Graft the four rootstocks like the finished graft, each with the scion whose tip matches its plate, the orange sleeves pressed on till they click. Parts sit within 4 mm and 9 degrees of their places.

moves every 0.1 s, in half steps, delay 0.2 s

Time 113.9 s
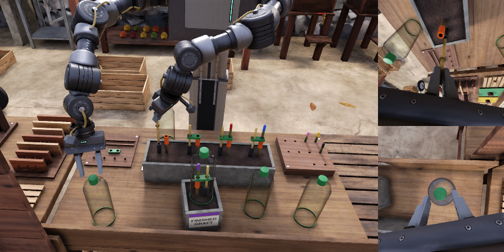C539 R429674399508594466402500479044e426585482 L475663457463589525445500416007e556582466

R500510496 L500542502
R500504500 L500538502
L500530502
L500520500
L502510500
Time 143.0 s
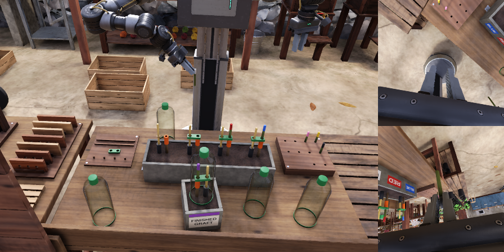C539 R511662547569570482526500597008e402609571 L616625530500600500408500461021e667543562

R500486500 L500486502e500486498
L500494500
hold
hold
hold
B502500500
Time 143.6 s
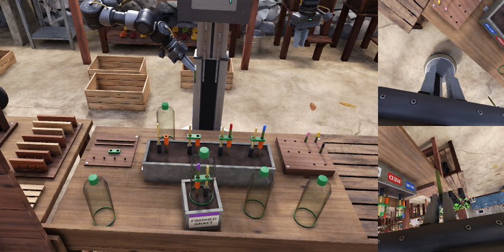C539 R511659547569570482526500597008e402606571 L616622530500600500408500461021e667540561

B511500500
B524500500
B536500500
B546500499
B555500499
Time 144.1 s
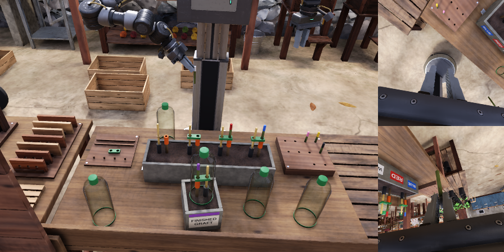C539 R510658539569570481526501597008e401606562 L615621522500600499408499461021e666540552

B560500500
B562500500
B560500500
L500498502 B557500499
B552500500
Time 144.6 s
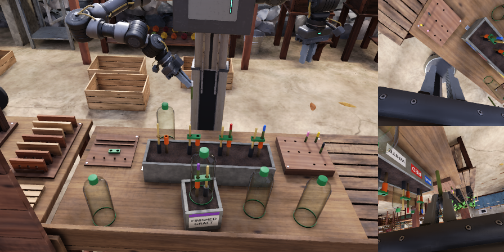C539 R506659506569570482526500597008e397606530 L611622488500600500408500461021e662540520

B542500500
B532500500
B519500500
hold
hold
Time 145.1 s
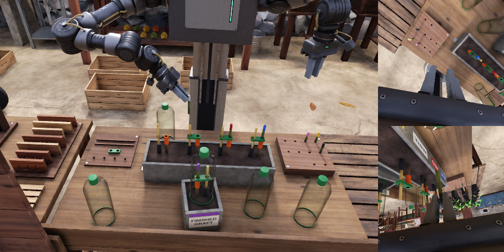C539 R503659484569570482526500597008e394606509 L608622466500600500408500461021e660540499

hold
hold
hold
R500502490500504500500 L502514496502500500500
R504500486500508500500 L508526504504500502500
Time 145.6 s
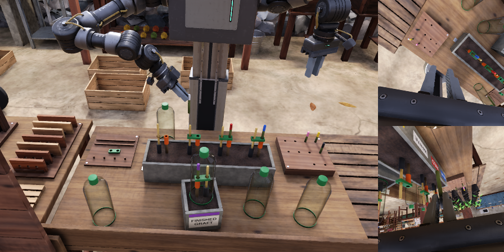C539 R503659486569570481526500597008e394606509 L609622468500600500408500461021e660540499

R508498478500516500500 L518546512506498504500
R512496466500526500500 L528568514510498504500
R516494456500532500500 L536588514514498506500
R516494446500536500500 L542600514516498506500e530560502
R514494444500540500500 L546602516514498506500
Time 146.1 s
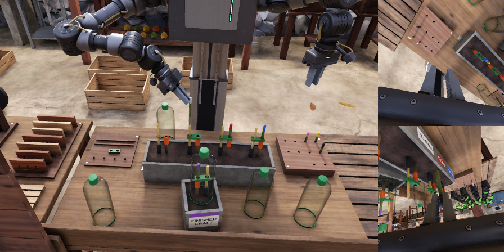C539 R505658479564570470542500591008e398607505 L614636470496600507408500460021e665550498

R514492448498540500500 L546598518514498506500
R514490450498540500500 L550596522514498506500e530574512
R512490450500538500500 L554594520514498506500e528578514
R512494450500536500500 L558594521514498508500e522570516
R512496454500534502500 L560592519514498508500e516562514
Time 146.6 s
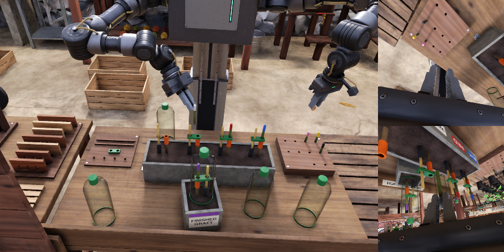C539 R509656464550570449571500570008e411604493 L626662475490597521409500458021e671569500

R510498462500530502500 L562588519514496506500e512558510
R506502472500524500500 L564582521514496506500e506554506
R502506482500516500500 L566578523514498506500e500550502
R500506490500510500500 L562570521512498506500e498550496
L546560516510498504500e492540494
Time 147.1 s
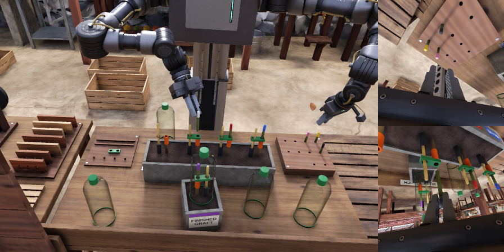C539 R512657455536570439586500551008e425598484 L643686481483592534410500456021e673584502

R500502500500502500500 L532550516508498504500e492536490
L516536512506500502500
L504522506
R498500502 L498512502500500500500
L500504502
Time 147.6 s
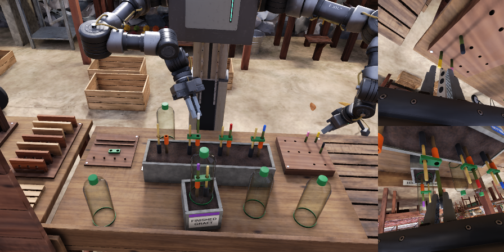C539 R512657455535570438587500549008e427598483 L651698484479589540411500455021e671592500

hold
hold
hold
R502504502
R502510504
R502514506
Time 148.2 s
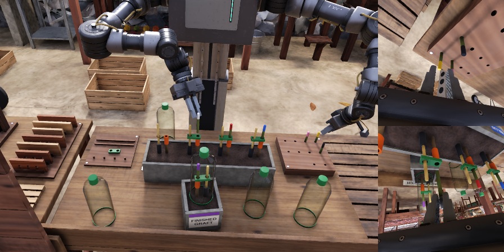C539 R512657455535570438587500549008e427598483 L651698484479589540411500455021e671592500

R502514506
R500512502
R500510500
hold
hold
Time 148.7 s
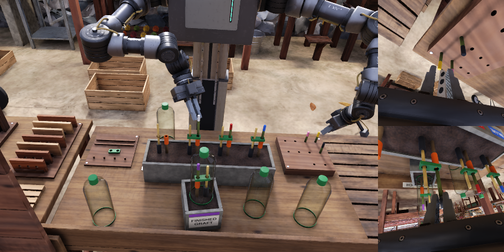C539 R512661456535570438587500549008e426602484 L651698484479589540411500455021e671592500

hold
R500502502
R500506500
R500508500
R500508500
R500508502
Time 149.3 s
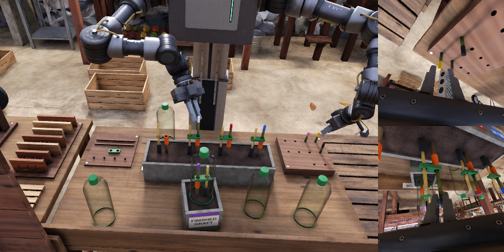C539 R512662456535570438587500549008e426604484 L651698484479589540411500455021e671592500

R500508502
R500506500
R498506500
R498504500
R498504500
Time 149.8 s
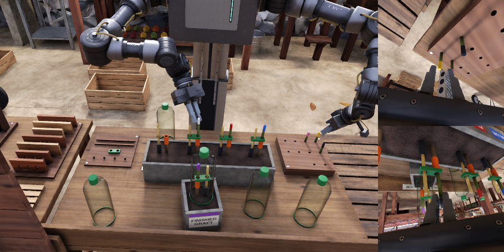C539 R513664456535570438587500549008e425606485 L651698484479589540411500455021e671592500

R500504500
R500506500
R500508500
R500508500e496504502
R500508500e498504502
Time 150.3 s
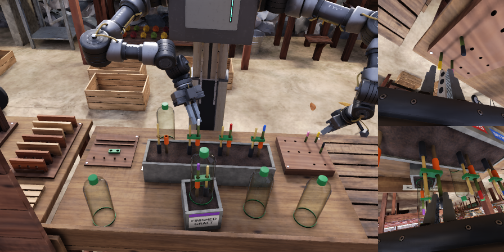C539 R512666456535570438587500549008e424608486 L651698484479589540411500455021e671592500

R500508500e494506502
R500508500
R500506500
R500506502
R500506502
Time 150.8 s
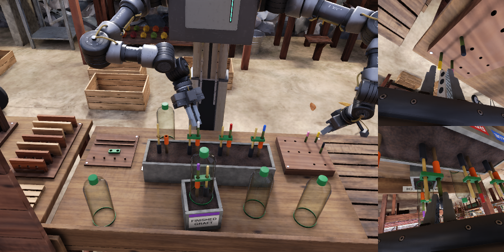C539 R512668456535570438587500549008e424609487 L651698484479589540411500455021e671592500

hold
hold
hold
R500500500500500500506 L498506506
L494512512
L492522518
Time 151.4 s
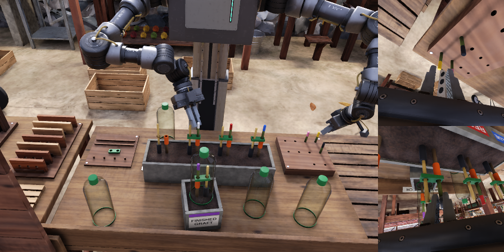C539 R512668456535570438587500549008e424610488 L651698484479589540411500455021e671592500

R500498500 L490530522
R500490500 L492534522502500500500
R500478500 L492534518
R500466500 L494526512
R500458500 L496516508
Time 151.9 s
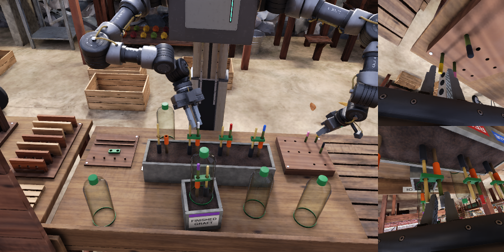C539 R512667456535570438587500549014e424608487 L649705489479589541411500455021e671597500

R498464500 L498508502
R498476502
R500490500
hold
hold
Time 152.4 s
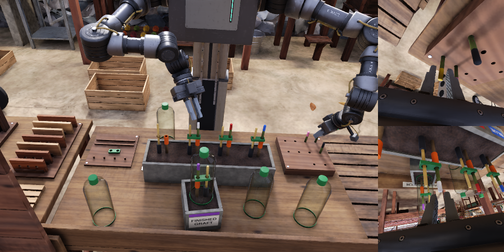C539 R512659456535570438587500549014e427600483 L648709491479589541411500455021e670598500

hold
hold
hold
hold
R498500500500500500515 L500498502500500500486
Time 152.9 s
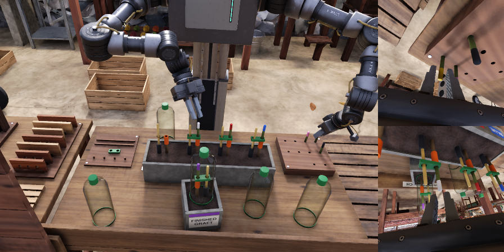C539 R512659456535570438587500549014e427600483 L648709491479589541411500455021e670598500

hold
L500500500
hold
hold
hold
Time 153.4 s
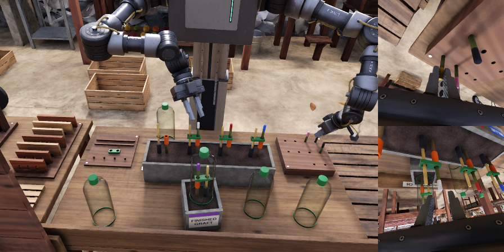C539 R512659456535570438587500549029e427600483 L648709491479589541411500455008e671598500

R496500504500498500500 L500494500
R488502510502496502500 L500482500
R468506522506490504500 L498462500
R446512534510484506500 L498440500
R424518541514478508500 L496424502
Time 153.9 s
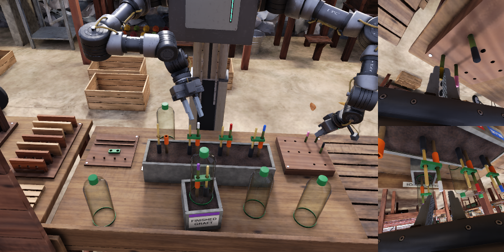C539 R511659457535571439586501551029e422600485 L648706491479589541411500455008e672596502

R408522547516474510500e395492573 L488414502
R402524547518470512500 L470414500500498500500
R400526543518470514500 L448420498500496500500e510468510
R398530537516470516500 L426430497502494500500e498470496
R396532533514470518500 L408438495502492500500
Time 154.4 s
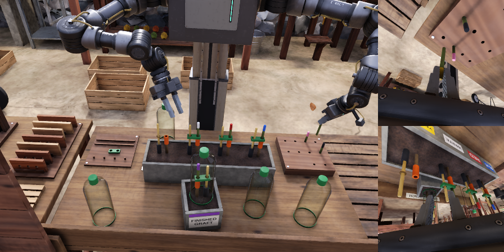C539 R488665468540582458572500569029e397599504 L644686491479589540411500454008e677586508

R394536531514470518500 L396446491502490500500
R394538529514470518500 L394454489502490500500
R396542523514470520500 L392460489502490502500
R398546519512470520500 L392464487500490502500
R400552515510470522500 L392466487500490502500e460488446
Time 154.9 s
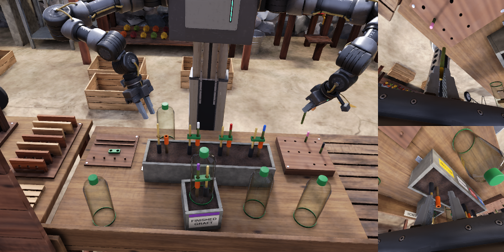C539 R461674476534592480551500586029e384596520 L619671488477589539415501447008e672582500

R402560511508470522500 L390468485500490502500e451486442
R408568507508470522500e502506498 L388470483502490500500
R414576505506472522500 L390472481502490500500
R428582499504472522500 L390474481500490502500
R444588500504472522500 L388476479500490502500
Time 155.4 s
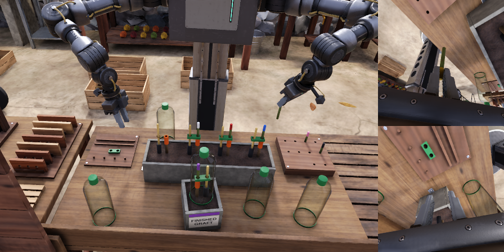C539 R435690479519598495526500597029e383597522 L590662484473589537420501440008e658579484

R464580498502476520500 L390476479500490502500
R478568498500480516500 L390476477500490502500
R490552500500486512500 L390478477500488500500e414492451
R496536500500490508500 L388480475500488500500e410490453
R498518500 L388480473500490502500e408490461
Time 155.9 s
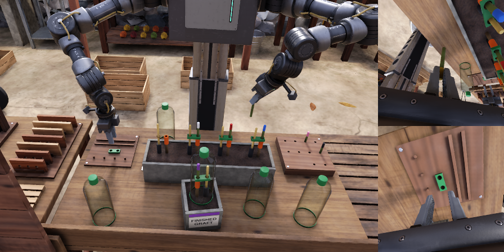C539 R424710479504600500504500600029e389606517 L561656478469589534426500433008e637578469

R500506500500498502500 L390482473500490502500
L390484473500490500500
L388486471500490500500
L388488469500490500500
L390490469498490502500
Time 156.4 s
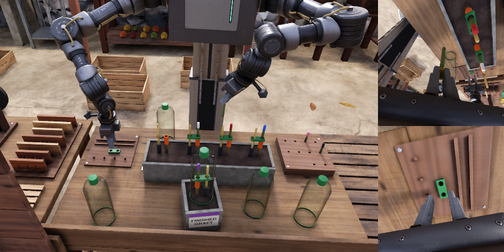C539 R423714479501600500500500600029e390608515 L531651471466589532433501426008e611577460

L390492469498490502500
L392496467500490500500e398494497
L394500465500490500500e394496505
L396508465498490500500e396502509
L410516471498490500500e408506515
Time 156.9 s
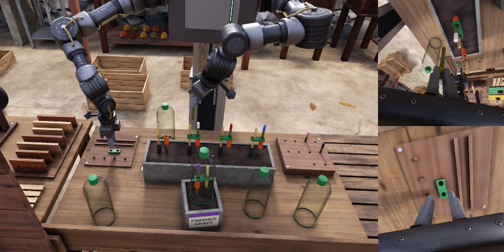C539 R423714479501600500500500600029e390608515 L502649462464589529439501421008e584576459

L432524479498492502500
L456526486498494502500
L480524494
L494516498500498500500
hold
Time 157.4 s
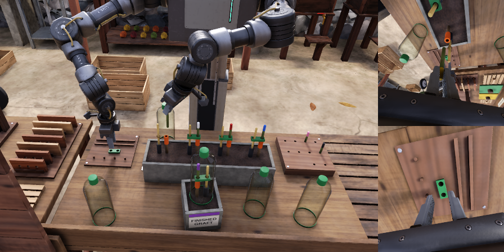C539 R423714479501600500500500600029e390608516 L483654457461589526445500417008e567579462

hold
hold
R500510502 L498510500498500500500
R500520502e506506496 L498522500
R500532504500500502500e510514494 L498530502498500498500
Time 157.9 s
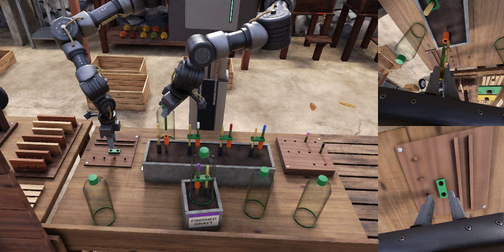C539 R423714479501600500500500600029e390608515 L483656457461589526445500416008e566580462

R498538504e512522496 L498528500
R500538504e510522498 L500526500498500498500
R500528502 L502522500
R500520500 L502520500
R500516500 L502522500
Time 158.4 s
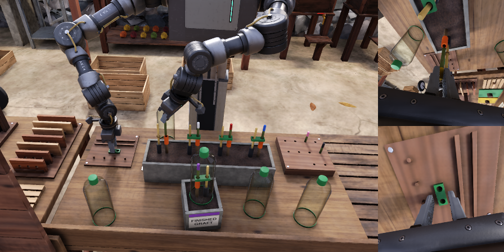C539 R423723480500600500500500600029e393613514 L482663457463590524445500416008e564584463

L500522500
L500518502
L500510500
R500500500
hold
